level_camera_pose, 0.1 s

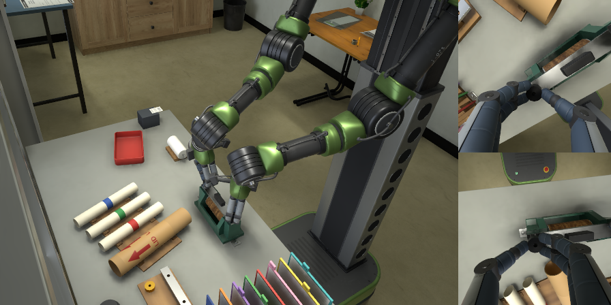R -14 822 869, 14 99 -2, 49 -9 -87, 14, tips 0 -17 145, 12 15 146, -12 14 146. L 67 824 739, -11 99 -7, 18 8 98, 15, tips 0 18 145, 12 -14 146, -12 -15 146. Base. Camera 921, 4 63 77, 100 -7 0
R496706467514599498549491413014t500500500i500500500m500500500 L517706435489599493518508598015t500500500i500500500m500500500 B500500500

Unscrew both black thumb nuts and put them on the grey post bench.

R496706467510599507594493466001t500520491i500484494m500487495 L516706435494599488450507586000t500480491i500513494m500516494
